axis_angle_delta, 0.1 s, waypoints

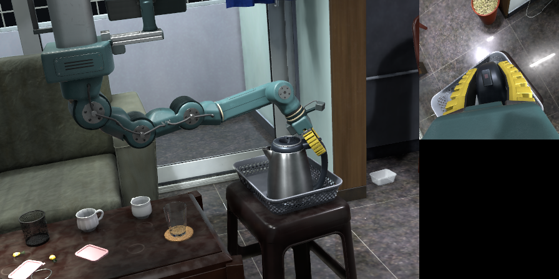R 689 24 723, 49 -13 -86, -26 -96 -1, 37. Base. Camera 89 -1492 1396, 15 92 -35, 97 -20 -10

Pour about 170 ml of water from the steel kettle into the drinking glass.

position: -0.1 -0.1 0.1; rotation: 0.03 0.97 0.24 0.7; gripper: 2.8
base: 0.0 0.0 0.0
